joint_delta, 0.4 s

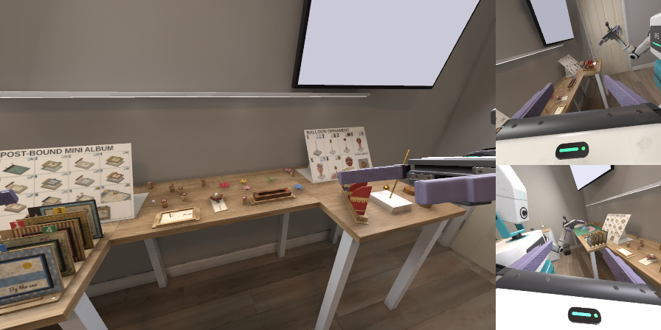R joints 30 47 22 110 -44 91 -10, 348 -229 326, 6 100 -7, 93 -8 -36, 128. L joints 11 44 45 111 -55 93 -46, 373 318 280, 42 -90 -7, -89 -40 -21, 128. Torso joints 200. Base. Head -8 23. Camera 161 -13 446, 91 -12 -39, -13 -99 0

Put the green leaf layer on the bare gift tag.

R501500498501500499500500 L500500501498501502499500 B613508576
